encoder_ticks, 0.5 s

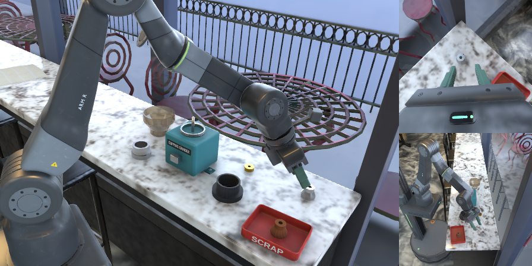R joints 16 33 90 -9 27 15, 602 -244 77, 47 -21 -86, -42 -91 0, 46. Torso joints 504. Camera -8 -663 574, 52 70 -49, 82 -57 4
2235,2423,3068,1942,2354,2224,46,504

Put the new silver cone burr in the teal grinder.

2224,2456,3033,1952,2350,2206,46,504
